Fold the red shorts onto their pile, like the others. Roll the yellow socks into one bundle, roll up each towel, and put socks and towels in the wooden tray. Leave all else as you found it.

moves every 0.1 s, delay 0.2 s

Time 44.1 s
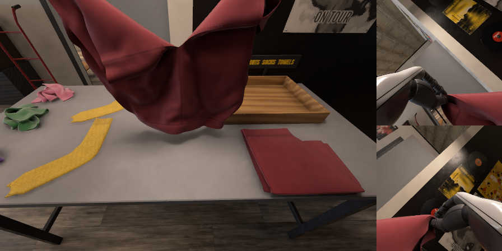C543 R541488357500571571501429571000t519542624i520558625m505548625e596518290 L428488357500571571500571429000t516463625i522450626m505454625e382515270 E500543

hold
hold
hold
hold
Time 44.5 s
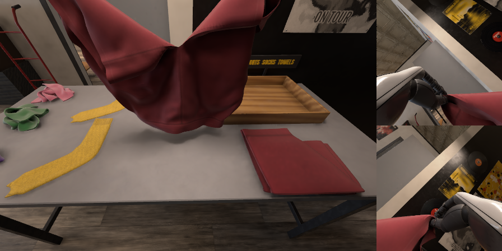C543 R541488357500571571501429571000t519542624i520558625m505548625e596518290 L428488357500571571500571429000t516463625i522450626m505454625e382515270 E500543

hold
hold
hold
hold
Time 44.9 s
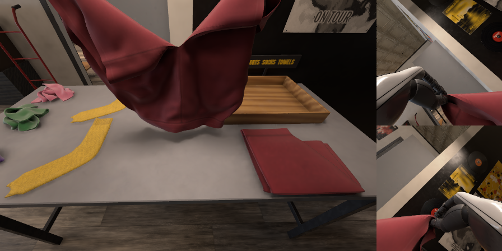C543 R541488357500571571501429571000t519542624i520558625m505548625e596518290 L428488357500571571500571429000t516463625i522450626m505454625e382515270 E500543

hold
hold
hold
hold
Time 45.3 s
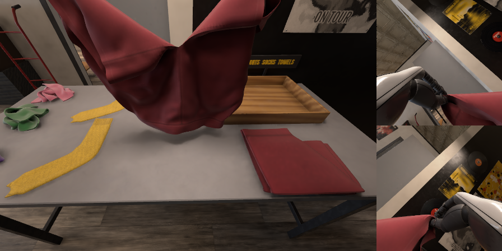C543 R541488357500571571501429571000t519542624i520558625m505548625e596518290 L428488357500571571500571429000t516463625i522450626m505454625e382515270 E500543

hold
hold
hold
hold
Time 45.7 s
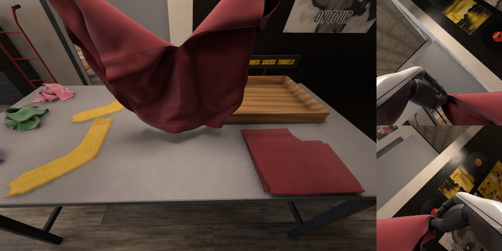C543 R541488357500571571501429571000t519542624i520558625m505548625e596518290 L428488357500571571500571429000t516463625i522450626m505454625e382515270 E500543

hold
R498499492 L499500492
R495500483e502493496 L497500483
R492500472 L496500472
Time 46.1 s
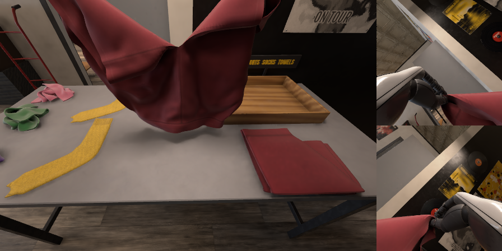C543 R541489356500571570501430571000t519542624i520558625m505548625e596518290 L428489356500571570500570429000t516463625i522450626m505454625e381515269 E500543

R490501464 L495500464
R489503463 L494502463
R488504463 L494504463
R487505463e496487496 L494506464
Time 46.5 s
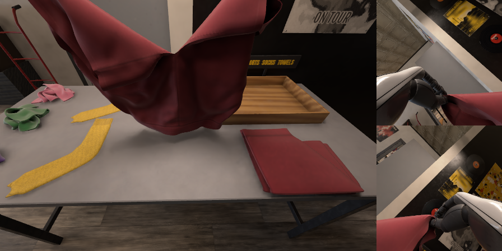C543 R537489345500571571501429571000t519542624i520558625m505548625e597516289 L427489344500571571500571429000t516463625i522450626m505454625e377517264 E500543

R486507464e499481491 L493507464e487507475
R486511467e501479488 L492512467
R486517470e500480488 L492518470
R487525475e502483488 L494525475
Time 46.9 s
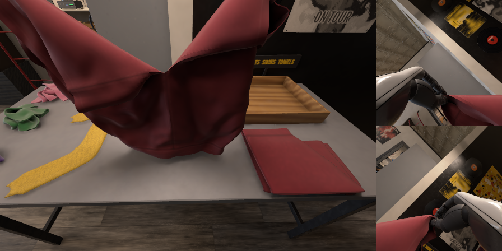C543 R532492329500570571501429570000t519542624i520558625m505548625e596510287 L424492329500570571500571430000t516463625i522450626m505454625e372520254 E500543

R489530482e503487490 L495530482
R492533494e501494495 L497533494499500500500
R494534506498500500500e500505504 L498534506498500500500
R496532517497500500500e500514510 L500533517497500500500
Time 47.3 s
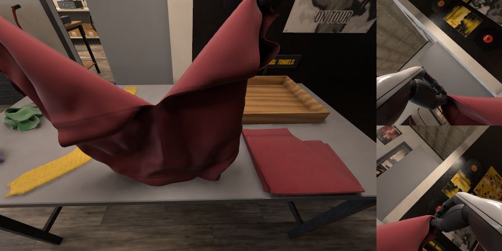C543 R526505320500570571501429570000t519542624i520558625m505548625e597503282 L421505319500571571500571429000t516463625i522450626m505454625e366529242 E500543

R496529525496499500500e500518511 L500530525496500500500
R497526528496499500500e502519510 L500526529496500500500
R498525529496500500500e501519510 L500525530497500500500
R498525530497500500500e500518509 L500525529497500500500
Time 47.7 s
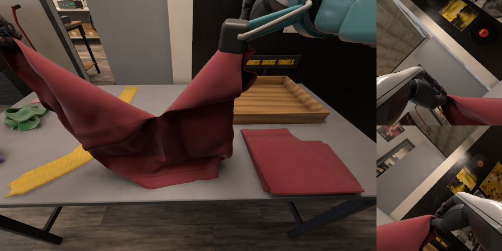C543 R524517328500574568500432574000t519542624i520558625m505548625e597508285 L421517327499574568500568426000t516463625i522450626m505454625e365532241 E500543

R498526529497500500500e500517508 L500525528497500500500
R498527527e499515507 L500526528498500500500
R497528526498500500500 L500528527498500500500
R497528526498500500500 L500529526498500500500
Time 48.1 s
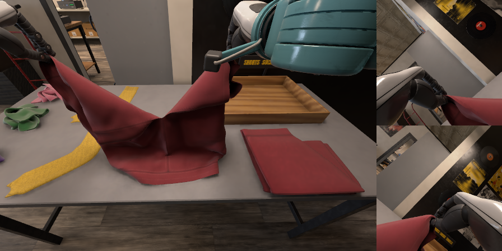C543 R523530342500577564500436577000t519542624i520558625m505548625e596517290 L421530341499577564500564423000t516463625i522450626m505454625e367533248 E500543

R497528526498500501500 L501528526498500500500
R497528526498499501500 L501528526498500500500
R497529526498499500500 L501528526498500500500
R497528526498500500500e495513506 L500529525498500500500
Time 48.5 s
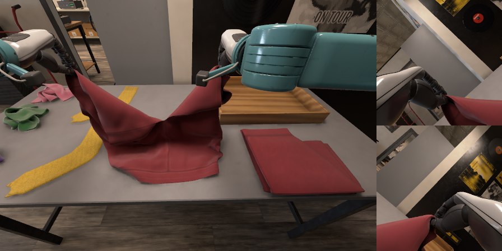C543 R522543353500579561501439579000t519542624i520558625m505548625e595525293 L421543353499579561500561421000t516463625i522450626m505454625e369535255 E500543

R497528525498500500500 L500528525
R497528525 L501528526499500500500
R497529526499500500500 L502528526498500500500
R496530526 L501529525
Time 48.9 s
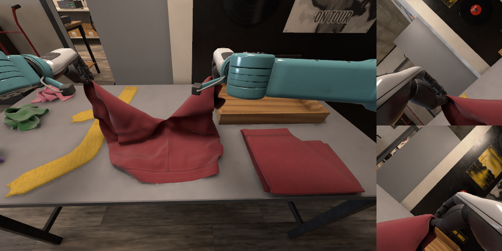C543 R521555364500581559500441581000t519542624i520558625m505548625e592531296 L422555364499581559500559419000t516463625i522450626m505454625e372538262 E500543

R496529525499500500500e489514506 L501529525e510507517
R496529524e489513505 L501529525
R496529524e488515505 L502529525500500500500
R495530525e485517506 L502530524
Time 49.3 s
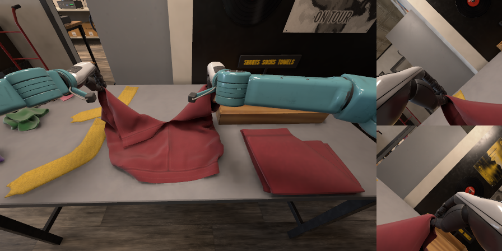C543 R519567374501582557500443582000t519542624i520558625m505548625e588537298 L422566374499582558500558418000t516463625i522450626m505454625e375541268 E500543

R495529525 L501530524
R495529524 L501529524
R494529523 L502529524
R494530523 L503529524
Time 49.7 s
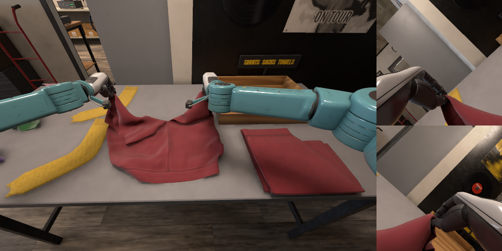C543 R517581386501582557500443582000t519542624i520558625m505548625e580545301 L423581386499582557500557418000t516463625i522450626m505454625e382548278 E500543

R494530524e476516503 L503530524
R493530524e473515502 L503530523
R493529522e471516501 L503529522
R495524518 L502524518
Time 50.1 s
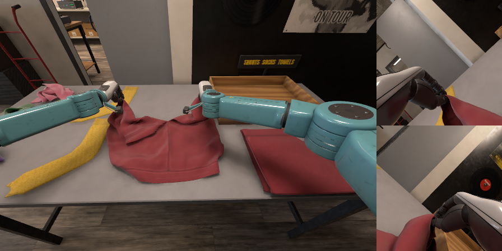C543 R514594397501582557500443582000t519542624i520558625m505548625e569553303 L424594396499582557500557418000t516463625i522450626m505454625e391555285 E500543

R496516513 L502516513
R498508506 L501508507
R499502502
hold
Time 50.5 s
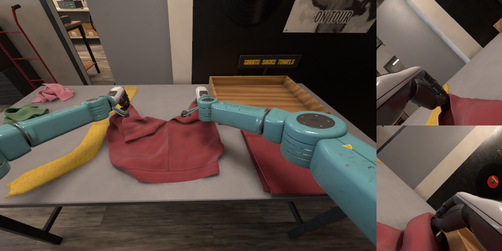C543 R512602402500582557500443582000t519542624i520558625m505548625e561557302 L425602402500582557500557418000t516463625i522450626m505454625e397559289 E500543

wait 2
Rt500531484 Lt503466484i497523489m500510494
Rt499519491i500490496m499498497 Lt502478490i498512494m499500497
Rt497494499i501506500m499512501 Lt500501498i500489501m499485501
Rt496477500i501517501m499524502 Lt500518499i500477500m500475501
Rt496472501i500519501m500528501 Lt500524500i500477500m500471501
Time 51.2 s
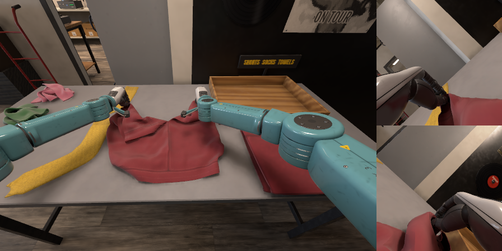C543 R512602402500582557500443582000t519543624i521558625m504549625e560558302 L425602402499582557500557418000t515462625i521449626m504452624e398560289 E500543

Rm500518499 Li500481499m500482500
Rt499491500i500505500 Lt500508500i500492499
hold
hold
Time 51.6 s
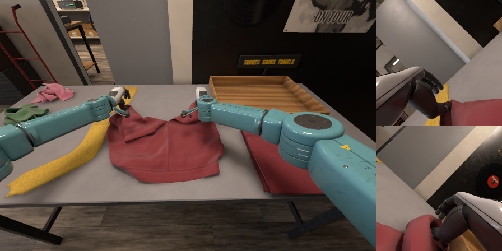C543 R512602402500582557500443582045t515517625i521577626m504576626e560558302 L425602402499582557500557418045t515483624i521424626m504424625e398560289 E500543

hold
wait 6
R500491499 L500492498
R500479497 L500481496
R500466492 L499469493e487477496
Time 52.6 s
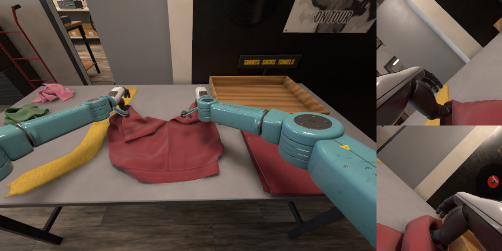C543 R512602402500582557500443582046t515516625i521577626m504577625e561557302 L425601402499582557500557418046t515484624i521423625m504423625e397559289 E500543

R500461487499500500500 L500463488499500500500
R503462478498500500500e526474500 L501464478498500500500
R505468469496500500500e530475497 L503469469496500500500
R509475463494500500500e531479495 L504474465494500500500
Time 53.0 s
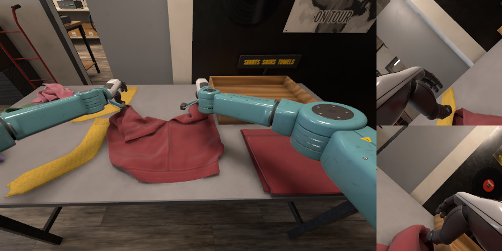C543 R512587398500582557501443582046t515516625i521577626m504577625e569548303 L425588398499582557500557418046t515484624i521423625m504423625e390549285 E500543

R512481460492500500500e531481493 L506478463492500500500
R514485459491500500500e529483492 L507483462491500500500
R514487459490500500500e529485490 L507486461490500500500
R515490458489500500500e525486490 L507489461489500500500
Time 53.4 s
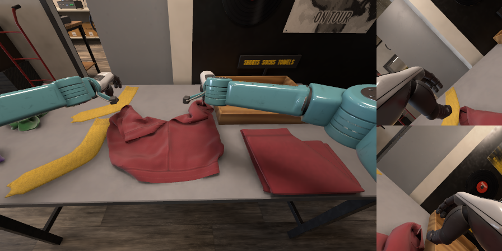C543 R517577382500587550500450587046t515516625i521577626m504577625e583540300 L427577382499587550500550413046t515484624i521423625m504423625e382541278 E500543

R516492458489500500500e524487489 L508491462489501500500
R517493458489500500500e523488488 L508492462489501500500
R517494458488500500500 L508493462489500500500
R517496458488500500500 L509494462489500500500
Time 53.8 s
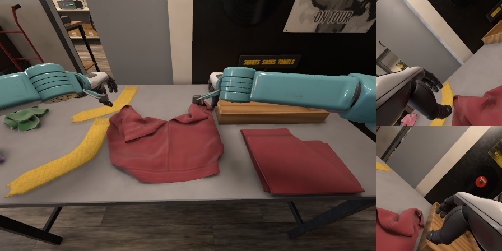C543 R522573365500592538500462592046t515516625i521577626m504577625e591535297 L429573367499593538500538407046t515484624i521423625m504423625e378537273 E500543

R517497458488500500500 L508496462488500500500
R517498458488501499500e519491486 L508497462488500500500
R516499460488501499500e518491486 L508498463489500500500
R513499467490500500500 L507499470491500500500
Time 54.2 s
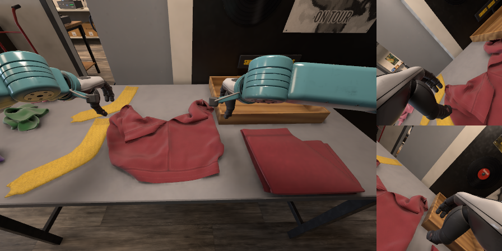C543 R530571346499597523500477597046t515516625i521577626m504577625e601532291 L433571349499597523500523403046t515484624i521423625m504423625e376534268 E500543

R510500477493500500500 L505499479493500500500
R505501488496500500500 L503500489
hold
L500500500
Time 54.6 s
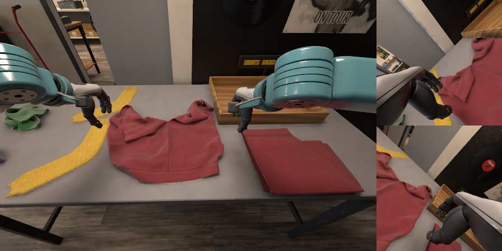C543 R536571332500599510500490599046t515516625i521577626m504577625e608530286 L436571336499599510500510401046t515484624i521423625m504423625e374532266 E500543

L500500501499500500500
hold
hold
L500500500500503500500t500503500i500497500m500497500
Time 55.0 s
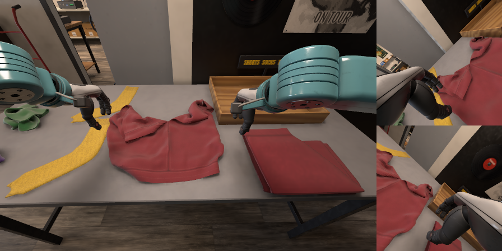C543 R536571330500600509500491600046t515516625i521577626m504577625e608530285 L436571335499600508500508400046t515484624i521423625m504423625e374532266 E500543

R501500500 L499501500499507500500t500504500i500496500m500496500
R502500500 L498503500498511500500
R503500500499499500500 L498505500498514500500
R505500499 L499507500498515500500
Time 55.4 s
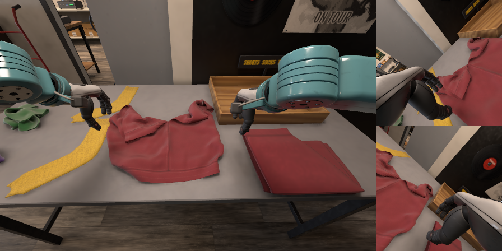C543 R536571330500600509500491600046t515516625i521577626m504577625e608530285 L436571335500600508495508400050t515486624i521421625m504421625e374532266 E500543

R506501499499499500500 L499509500498515501500
R508501499500498500500 L499511499498516501500
R509501498500498500500 L498513499498516500500
R510501498499498500500 L498514499498515500500e497502495
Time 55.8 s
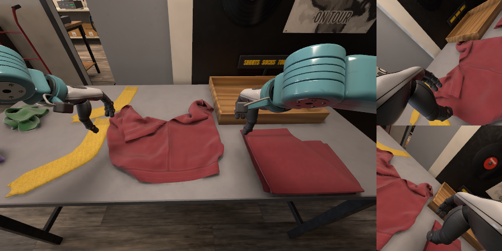C543 R538571330500600507498493600046t515516625i521577626m504577625e611531283 L435574335500600504470504405053t515487624i521419625m504419625e372535262 E500543

R512502498499497500500 L499515499499515500500
R514502498499497500500 L499516499499516500500
R514502497499497500500 L498517499499516501500
R515502497498496500500 L498518499499516501500
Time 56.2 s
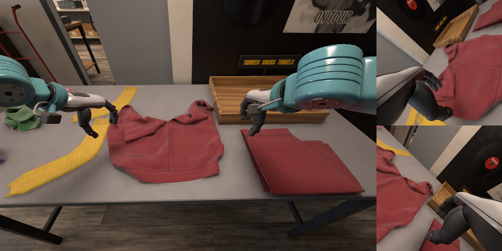C543 R543572329500600507494493600046t515516625i521577626m504577625e616532278 L435581334500600502449502414053t515487624i521419625m504419625e371537261 E500543

R516502498498496500500 L499519499499515500500
R517502498499496500500 L499520498499515500500
R518502497499495500500 L499521498500516500500
R519502496499494500500 L499521498500516500500
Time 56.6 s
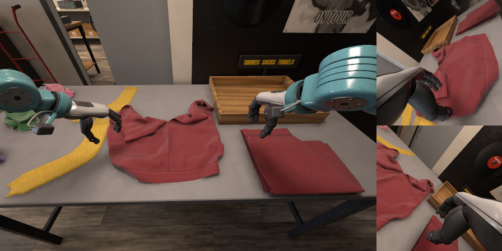C543 R549572328499600504490495599046t515516625i521577626m504577625e620534273 L434588334500600501432500427053t515487624i521419625m504419625e371539261 E500543

R522503495498494499500 L499522498500516500500
R529505494498492499500 L499525498500516500500
R534506492498489500500 L499528498500515500500
R530505492498490500500 L499525498500512500500
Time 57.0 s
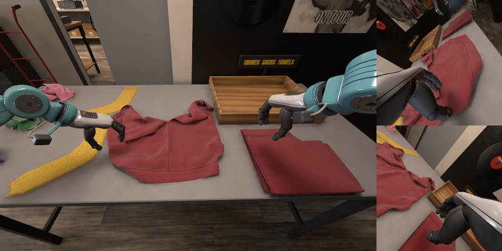C543 R559574326500600502480498598046t515516625i521577626m504577625e628537261 L433598333500600500415500447053t515487624i521419625m504419625e372544264 E500543

R522503494498492499500 L499518499500509501500e504503507
R512502498 L499510500500505501500
R505501500500499500500
hold
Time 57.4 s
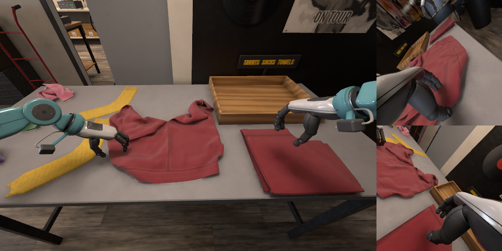C543 R571575323500600500467500594046t515516625i521577626m504577625e632538251 L433608332499600500408499462053t515487624i521419625m504419625e374546266 E500543

hold
L500500500
L500502500
L500504500
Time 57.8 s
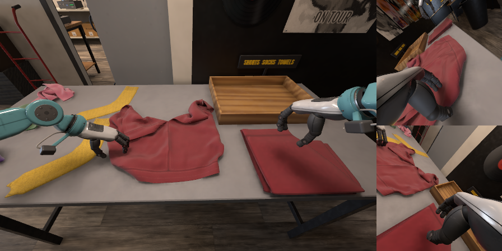C543 R571576323500600500466500594046t515516625i521577626m504577625e632539250 L433608332499600500407499462053t515487624i521419625m504419625e374546266 E500543

L500506500
L500506500
L500506500
L500505500
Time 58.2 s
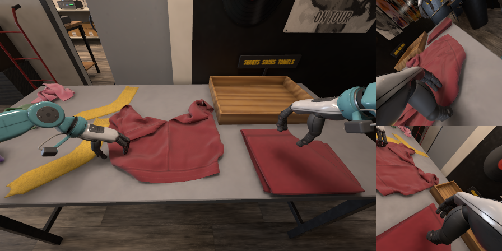C543 R571576323500600500466500594046t515516625i521577626m504577625e632538251 L433610332499600500407499462053t515487624i521419625m504419625e374546266 E500543

L500505500
L500506500
L500500500m500499500
hold
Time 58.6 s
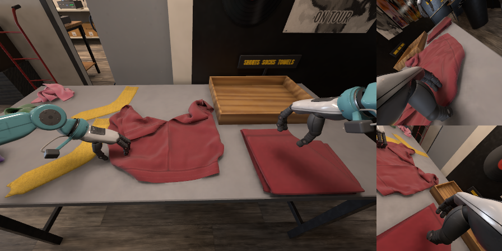C543 R571576323500600500466500594046t515516625i521577626m504577625e632539251 L433612332500600501407500462053t515487624i521419625m504420625e374547266 E500543

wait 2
Li500499501
Lm500499501
Li499499501
hold
L500501500
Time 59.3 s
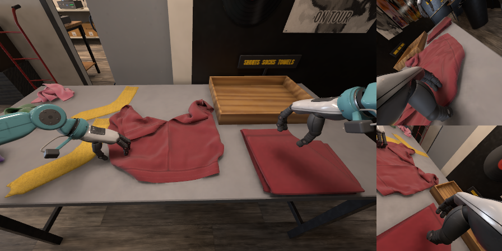C543 R571576323500600500466500594046t515516625i521577626m504577625e632539251 L433611332499600500407500462054t515488624i521419626m504419625e374547266 E500543

L500502500i500500499
hold
L500503500
Lm500499500
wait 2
Lt500495500i500504500m500504500
Li500505500m500505500
Lt500495500i500505500m500505500
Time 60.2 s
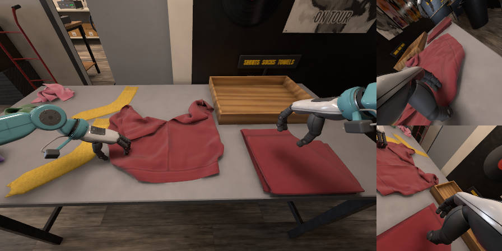C543 R571576323500600500467500594046t515516625i521577626m504577625e632539251 L433612332500600501407500462054t515488624i521419625m504419625e374547266 E500543

Lt500496500i500505500m500505500
Lt500496500i500505500m500505500
Lm500505500
L499503499t500497500i500504500m500505500
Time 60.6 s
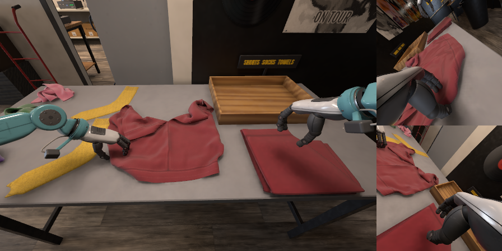C543 R571576323500600500467500594046t515516625i521577626m504577625e632539251 L433612332500600501407500462041t516481624i521425625m504425625e374547266 E500543

Lt500497500i500504500m500505500
Lt500496500i500504500m500505500
Li500504500m500505500
Lt499496500i500504500m500505500
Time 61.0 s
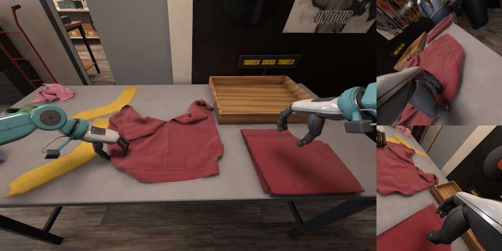C543 R571576323500600500466500594046t515516625i521577626m504577625e632539251 L433612332500600501407500462033t516478624i521429625m504431625e374547266 E500543

Lt499496500i500504500m500505500
L498504500t500496500i500504500m500505500
Lt500496500i500504500m500505500
L499503499t500496500i500504500m500505500
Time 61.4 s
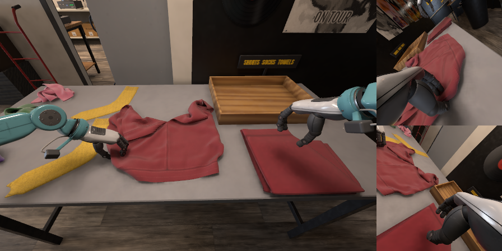C543 R571576323500600500467500594046t515516625i521577626m504577625e632539251 L433612332500600501407500462024t515473624i521434625m504436625e374547266 E500543

Lt500496500i500504500m500505500
Lt500496500i500504500m500505500
Lt500496500i500504500m500505500
Lt500496500i500504500m500505500
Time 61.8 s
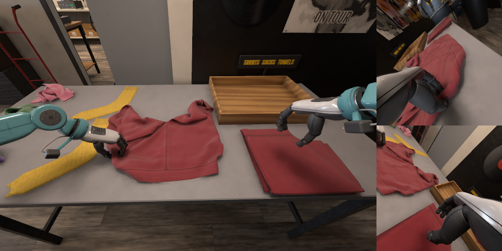C543 R571576323500600500466500594046t515516625i521577626m504577625e632539251 L433612332500600501407500462015t515469624i521438625m504441625e374547266 E500543

Lt500495500i500505500m500506500
Lt500494500i500505500m500506500
Lt500493500i500506500m500501500
Lt501497499i500507499
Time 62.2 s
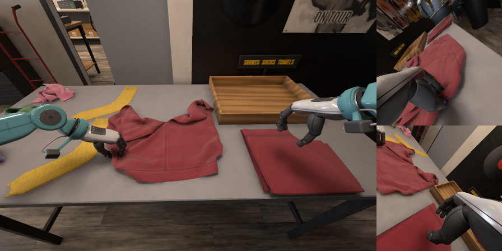C543 R571576323500600500466500594046t515516625i521577626m504577625e632539251 L433611332500600501407500462010t515468625i521441626m504444626e374547266 E500543

Li500508499
Lt502486496i500508497m501506498
Lt502475491i499513494m501509496
L498503499t504466485i498519490m501512494
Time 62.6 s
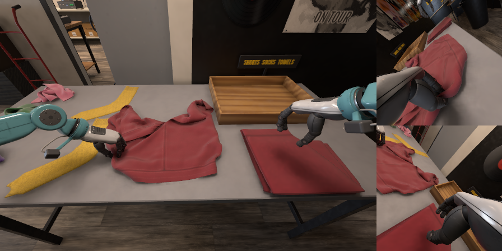C543 R571576323500600500467500594046t515516625i521577626m504577625e632539251 L433612332500600501407500462003t515465625i521447626m504445626e374547266 E500543

Lt504467484i498520490m501512494
hold
hold
hold
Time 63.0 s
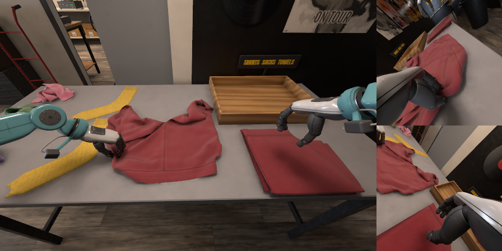C543 R571576323500600500466500594046t515516625i521577626m504577625e632539251 L433612332500600501407500462000t516462624i522446626m505446625e374547266 E500543

L500497499
L501491499
L503482500
L505475500
L506473500500501499500
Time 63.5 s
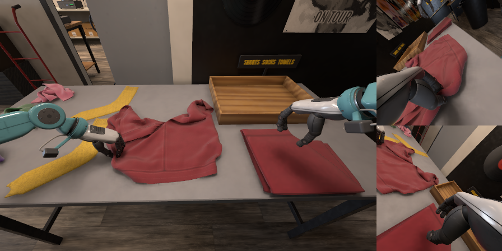C543 R571576323500600500466500594046t515516625i521577626m504577625e632538251 L433609332499600500407499462000t516462624i522446626m506446626e374546266 E500543

L508473500
L510474500500502497500
L511475499501503496500
L512476499501503495500
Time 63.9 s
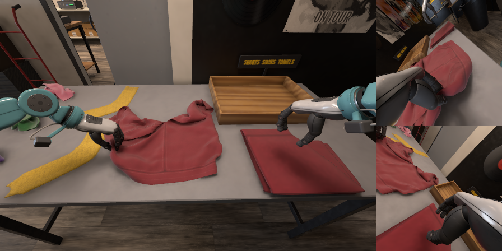C543 R571575323500600500467500594046t515516625i521577626m504577625e632538251 L437597332501600501407501463000t516462624i522446626m506446626e374543266 E500543

L514477499502504494500
L516478499502505494500e501494502
L516480499502505493500
L513484499501504494500
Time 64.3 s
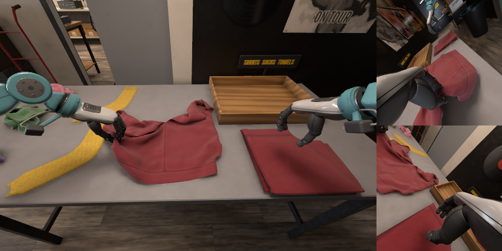C543 R571576323500600500467500594046t515516625i521577626m504577625e632539251 L442587332509600503405509469000t516462624i522446626m506446626e374541267 E500543

L509489499501503495500
L505494500
L502498500
hold
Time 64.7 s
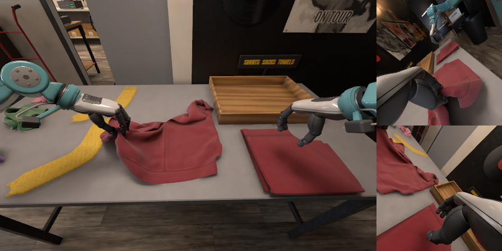C543 R571575323500600500466500594046t515516625i521577626m504577625e632538251 L448581331517599504405517474000t516461624i522446626m506446626e375541268 E500543

hold
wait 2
L505496500500500499500
L512491499500500498500
L520487499501499496500
